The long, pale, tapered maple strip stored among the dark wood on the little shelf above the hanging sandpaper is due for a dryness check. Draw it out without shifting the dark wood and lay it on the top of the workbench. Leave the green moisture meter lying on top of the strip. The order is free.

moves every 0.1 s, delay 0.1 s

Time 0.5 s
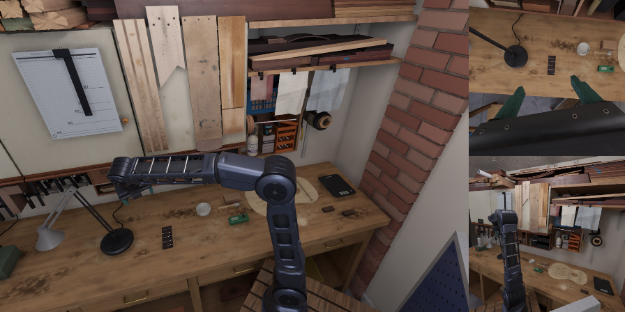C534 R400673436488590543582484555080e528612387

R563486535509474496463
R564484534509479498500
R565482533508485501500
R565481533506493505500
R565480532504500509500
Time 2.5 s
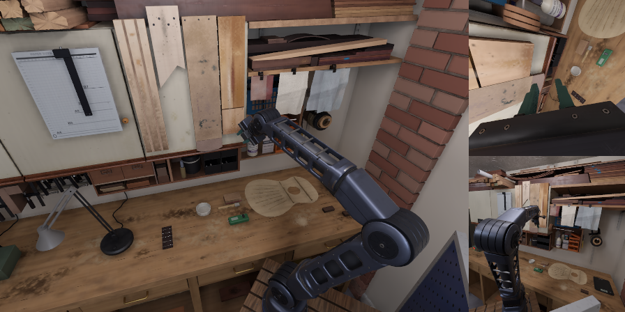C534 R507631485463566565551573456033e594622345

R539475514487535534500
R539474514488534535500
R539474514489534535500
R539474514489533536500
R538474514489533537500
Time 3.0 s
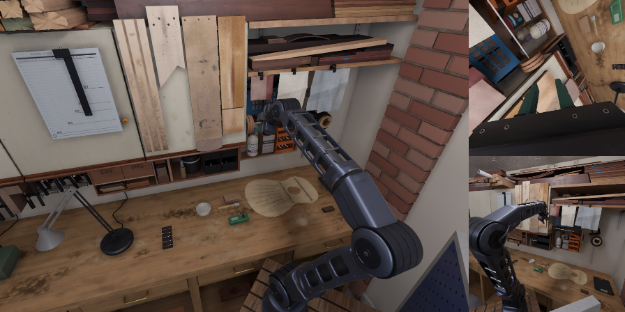C534 R525619492466560572477569432033e584622337

R539473514490532538500
R539472514491532538500e469495499
R540471515491531539500e470494502
R539471516492530540500e472493506
R541470516493529541500e476493510
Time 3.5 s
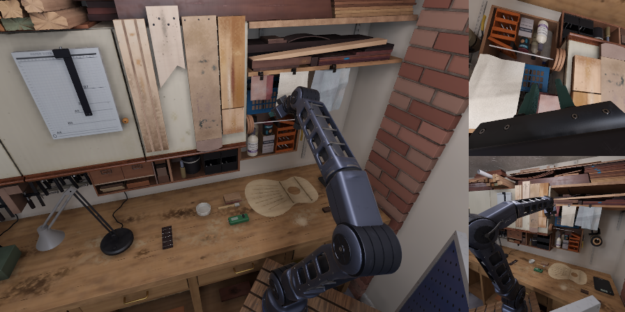C534 R543607499470553579416524452033e571620335

R541468517494528541500
R544466518495527542500
R545465519496525543500
R548463521497524545500
R550460523499522545500
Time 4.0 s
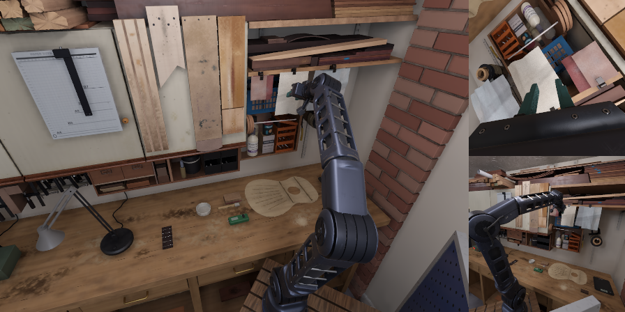C534 R562592507473542587410458492033e561617342

R554457525500520545500
R556455527502517544500
R557454529504513541500
R557454530507509537500
R555455530509505531500
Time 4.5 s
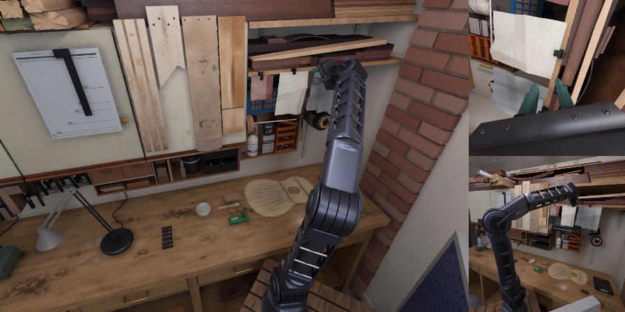C534 R587572520475524594458410512033e559612358

R552457529510502526500
R544463526510500520500
R534471521509499514500
R521481513506499508500
R510491507
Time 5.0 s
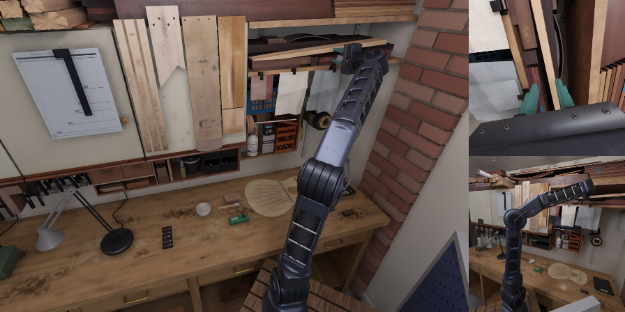C534 R608555532472502596493400500033e559610383

R503497502502500501500
hold
hold
R499500502
R498500510
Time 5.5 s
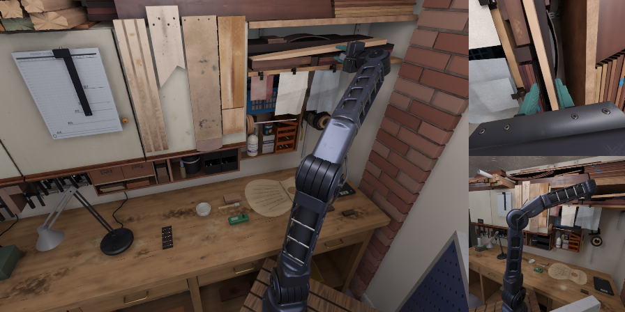C534 R609553533471500596495400498033e558610387

R497500519500501500500
R495500526
R494500529
R493500529
R493500529
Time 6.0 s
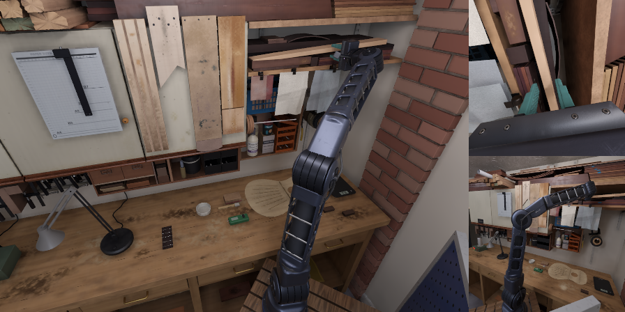C534 R607553542472500596495400498033e558611395

R493499526
R494500523
R496500514
hold
R499499501
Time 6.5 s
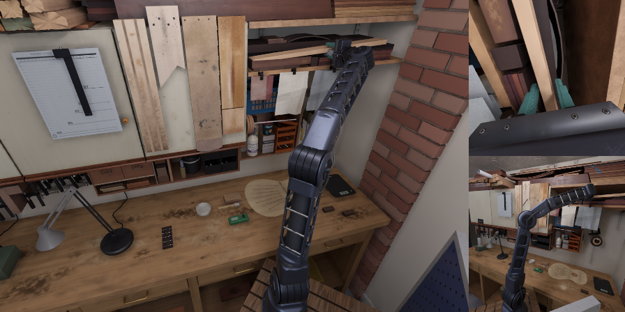C534 R604553552472500596495400498033e556612405

hold
hold
R500500499500500500467
hold
hold
hold
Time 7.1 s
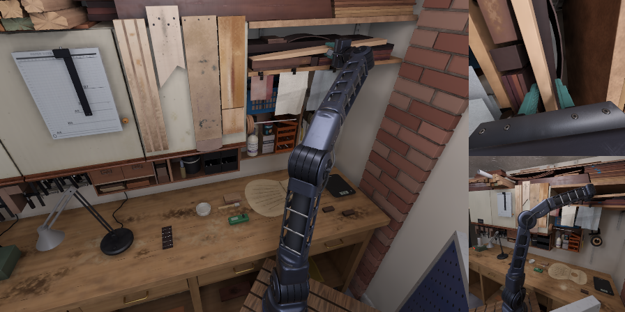C534 R604553552472500596495400498033e556612405

hold
R500499500
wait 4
R500498500
hold
hold
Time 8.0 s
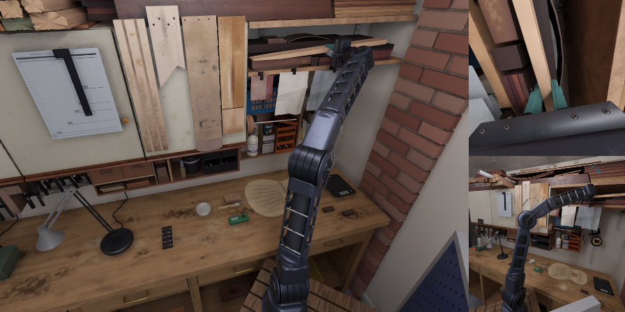C534 R604553552472500596494400498018e556612406

hold
R500494499
R500490498
R501488494
R503488488
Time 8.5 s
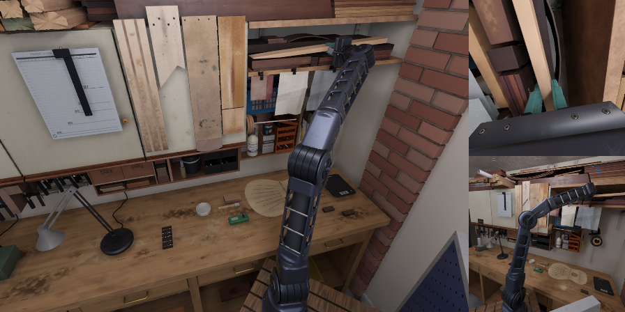C534 R604551552472500596495400499018e557612407

R506490477
R509493467
R511496460
R511498459
R510498459
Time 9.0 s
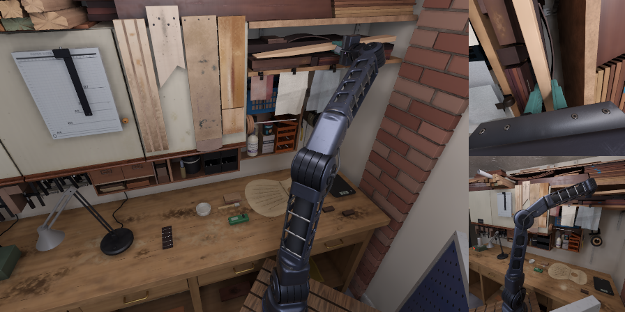C534 R608549539472500596495400498018e557611399

R510498461
R510497465
R508498472
R505498483
hold
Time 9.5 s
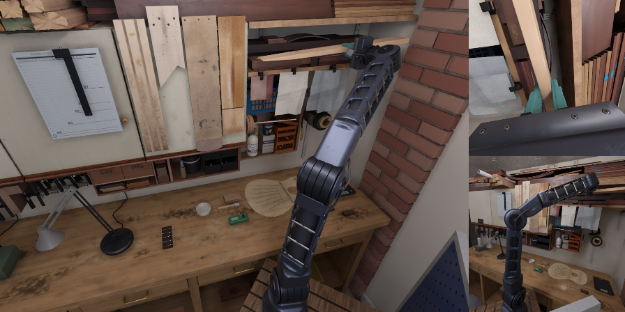C534 R613548524472500596495400499018e559610384

R500499499
hold
hold
R494503497
R487509495
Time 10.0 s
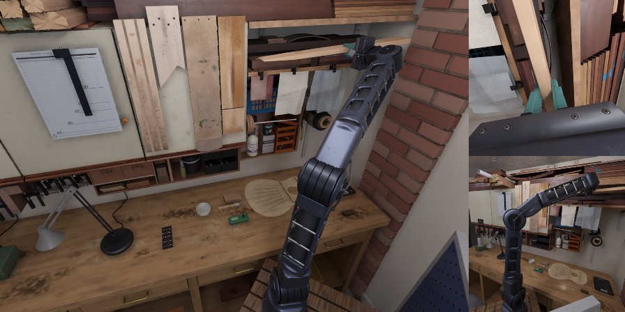C534 R613548523472500596495400499018e559610383

R477516490500500500500e499501464
R469524488499500500500
R458532483498500500500
R450540480497500499500
R443546478497499499500
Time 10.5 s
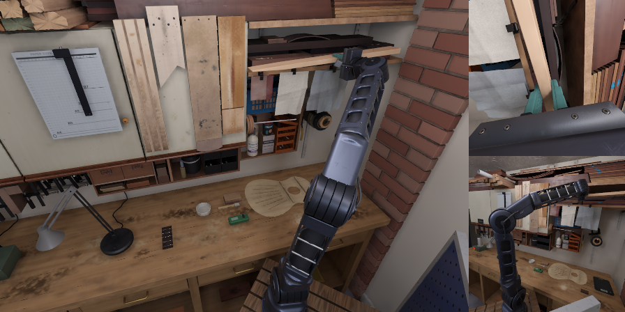C534 R600559518474501597495400500018e559611366

R439550477497498499500
R437552477497498500500
R437553478497498499500e492516450
R438554479497498499500
R439554480497498499500
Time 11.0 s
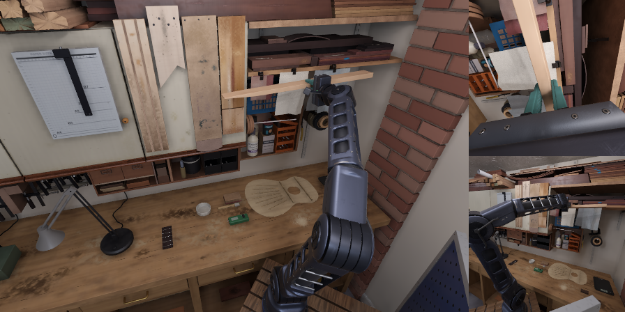C534 R572583507473506596493400505018e558618338

R439555480497498500500
R439555481497497499500
R439556482497497499500
R440557482498497499500
R440558483498497499500e503512478
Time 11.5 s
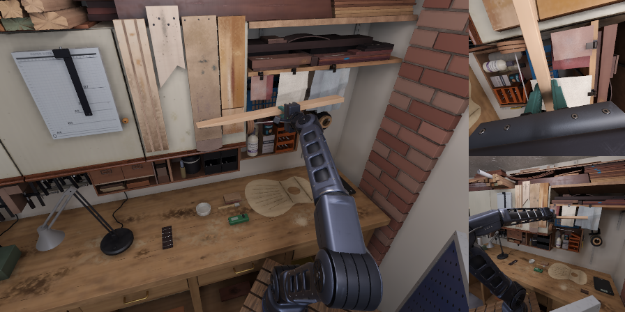C534 R544609498471511595492401509018e556625321

R442558483497496499500e506510482
R441559484497496499500
R442559484497496499500
R442560485497496499500
R443560484496496499500
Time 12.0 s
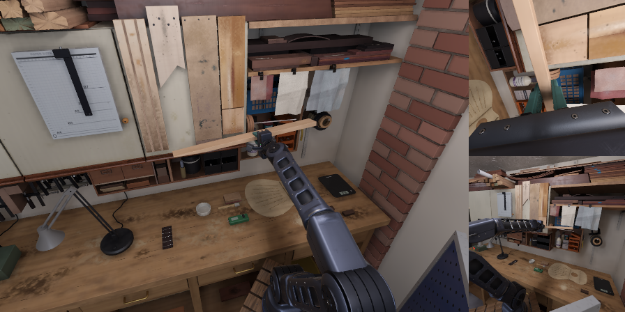C534 R517636490467516593490401513018e559630313

R443561484496496499500
R443561484496496498500
R443561484496496498500
R443561482496496498500
R444560481496496499500
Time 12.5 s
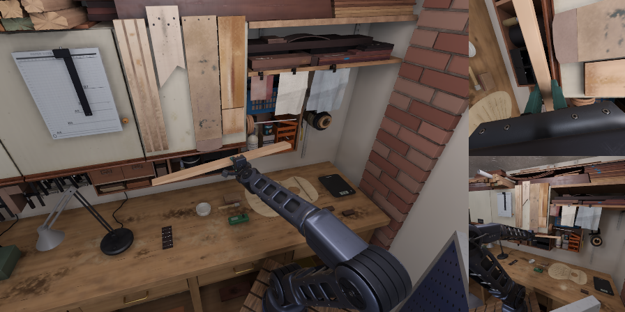C534 R491665483464523591487403519018e570627320

R444560480495497499500
R444561479495497498500
R444561478494498498500
R445560477494498498500
R445559475493499498500
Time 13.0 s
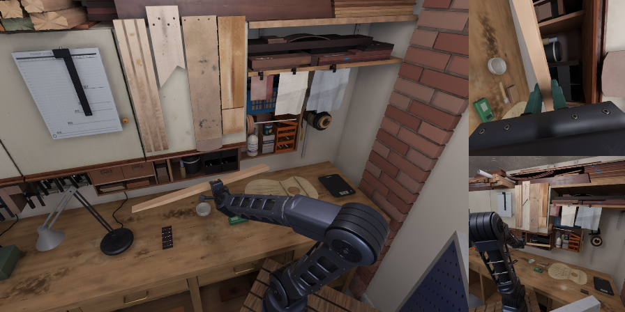C534 R466694473462531587484405527018e569617343

R445559472493499497500
R445558471492500497500
R446555469492501498500
R447553468492501498500
R448552466492502498500
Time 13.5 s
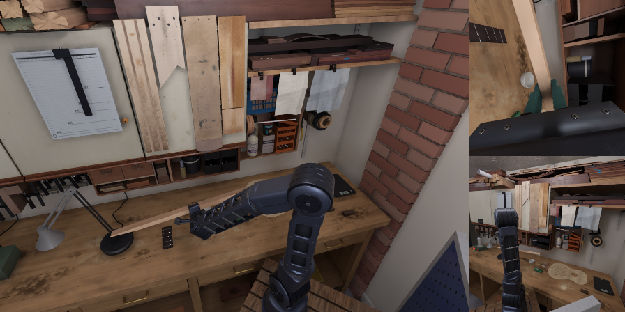C534 R441721460466543584481410539018e549610374

R447551465491502498500
R447550462490504498500
R446550459490504498500e428526564
R447550458490505498500
R449550459490505498500
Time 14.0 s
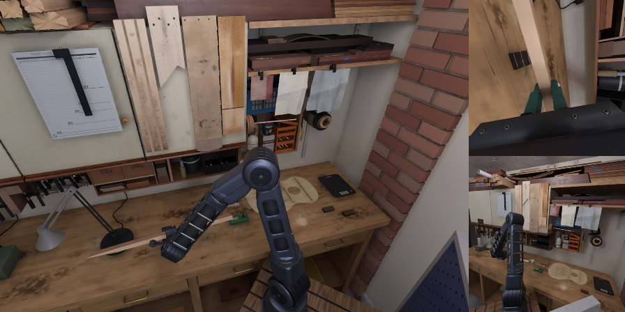C534 R417744442474556578481417553018e518616407

R461552467492504499500
R475554479495502499500
R489549491e455531523
R496541497
R500529499
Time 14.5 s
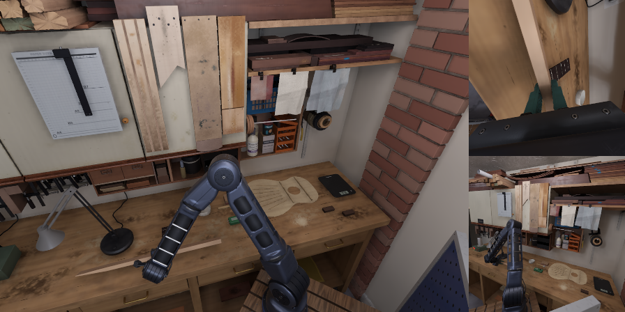C534 R403768431479564574483423562018e488632423

R501520499
R501510500
R501504500
hold
hold
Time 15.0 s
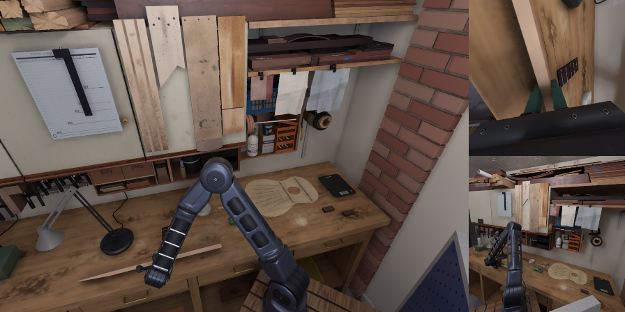C534 R404776431479564574482423561018e481638426

R500500500500500500525
hold
hold
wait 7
R501499497
R503499491
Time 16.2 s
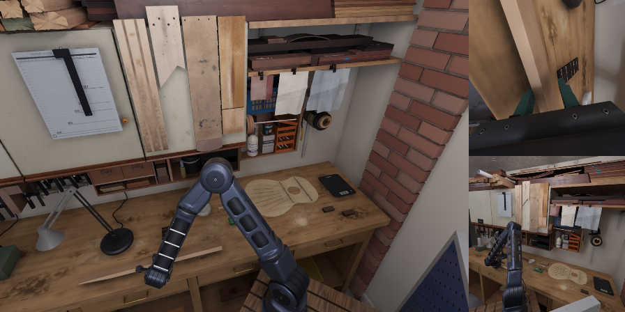C534 R404776431479564574482423561044e481638426

R504499484
R505500479
R506499478
R507498477
R506490480
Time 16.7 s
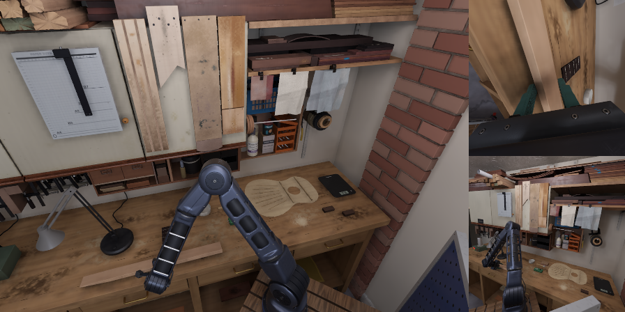C534 R405776424479564574482423561043e480638423

R503475487e518485490
R503462501499499501500e535476491
R508461521497497504500
R514471539495495506500
R520485552493492508500
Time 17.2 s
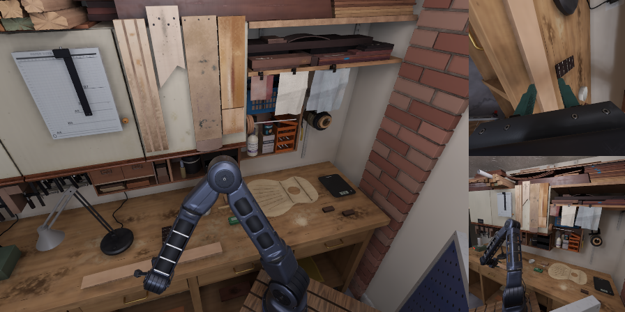C534 R408765421477565573483424562043e490630419

R524496557492491508500
R529501559490491508500e555482501
R532502557488492507500e552484500
R536501555487492505500e551486497
R537501550486492504500
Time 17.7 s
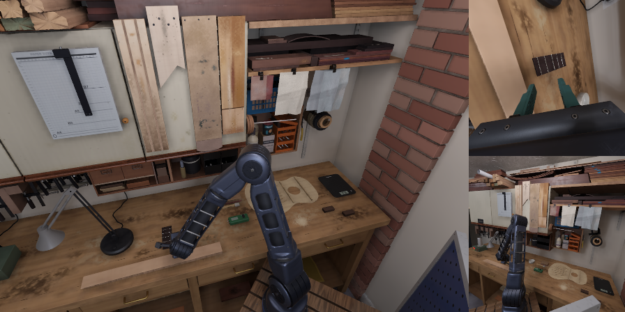C534 R419761447460570559483431570043e516620419

R536500544487493503500
R534500538487495503500
R531500532488496502500
R529500527490497501500
R526500523491497501500
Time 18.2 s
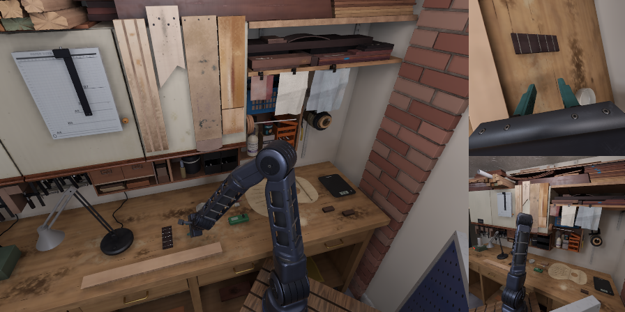C534 R434762467451578539479446581043e534616418

R525499521491497501500
R527499521490498501500
R529499520490498500500
R531499521490498500500
R534499522489497500500e519501504
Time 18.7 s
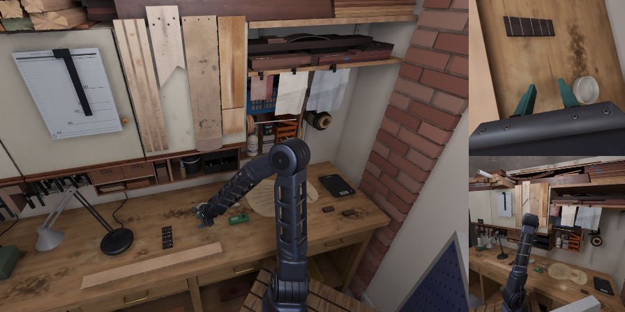C534 R447762477449583525476459588043e545616423

R543498526487498501500e518501503
R552497527485498501500
R559496528484498502500
R562496525485498502500
R564496523486498502500
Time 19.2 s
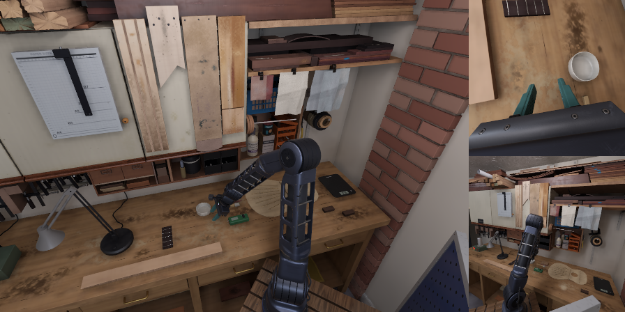C534 R467760489448585505473477593043e555617425

R564496520487498502500
R565496518488497503500e527506511
R565496516490497504500e530507510
R564496514492497505500
R560496511493497505500
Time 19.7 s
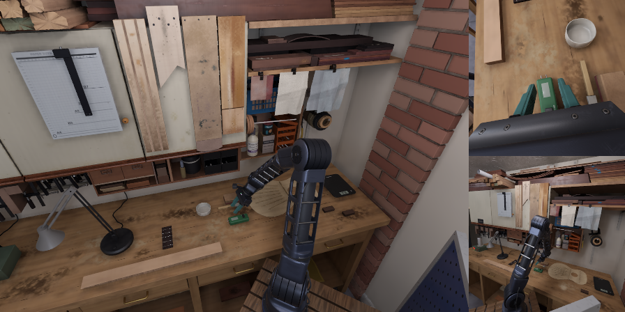C534 R497758499444582486469495595043e566619430

R549496508495498505500
R537497505497498504500
R520498503
hold
R501500500
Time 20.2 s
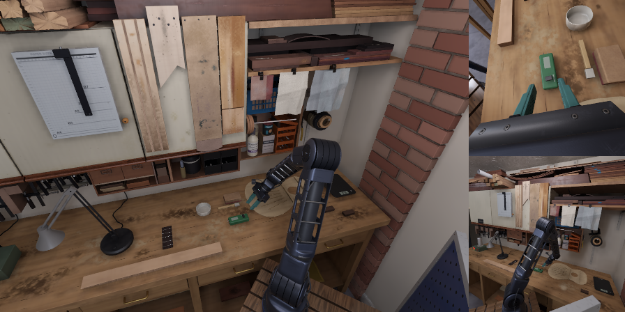C534 R517757503439576479466500594043e575621432

hold
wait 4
R499501500
hold
hold
hold
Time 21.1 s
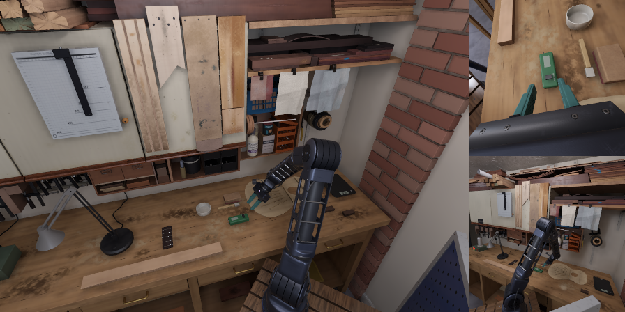C534 R518757503439577479466500594043e575621432

R495507499500501500533
R488514497
R481523495e506509518
R478527494500501500500
R476530493500502500500
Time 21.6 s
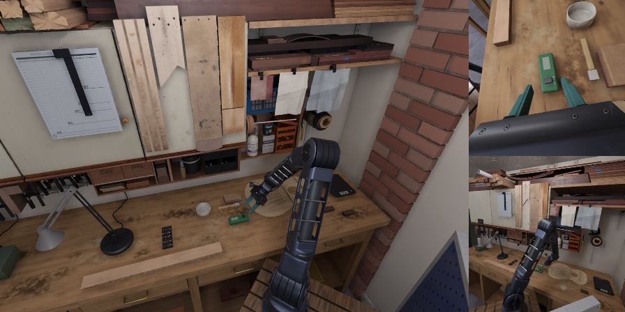C534 R513763502439577479467500594067e576623436

R475530493500502500500
R476529494500502500500
R477528494
R481523494500502500500
R486518496
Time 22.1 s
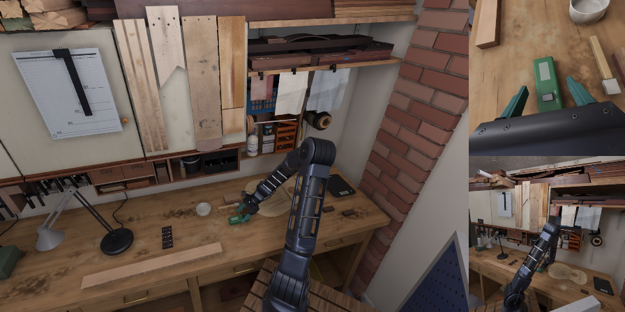C534 R502777499439576480469500595076e577629448

R492510498
hold
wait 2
R500499500500500500460
R500499500500500500460
R500500500500500500460
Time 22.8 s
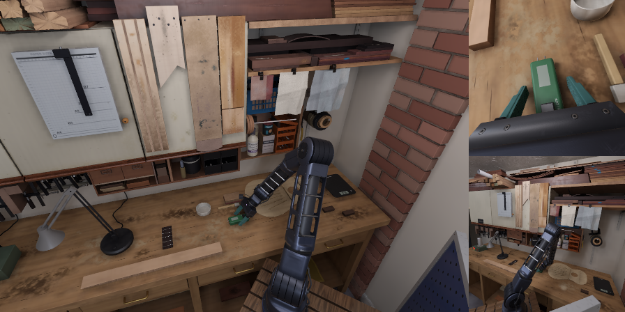C534 R499780498439577481471500596076e577632452

R500500500500500500460
R500500500500500500460
R500500500500500500490
R500500499500500500490
R500500499500500500490
hold
R500500500
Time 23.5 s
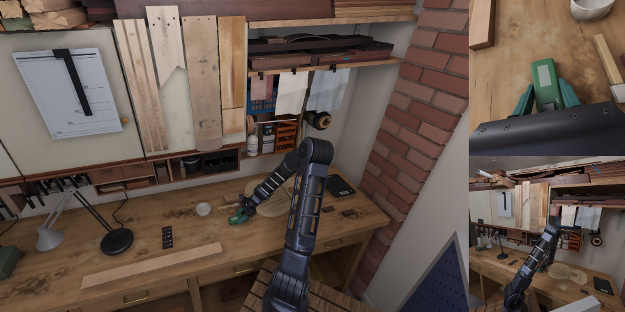C534 R499780498439577481471500596047e577632452

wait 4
R500488500e500494490
R498477499
R490467493
R480467487
R465476477
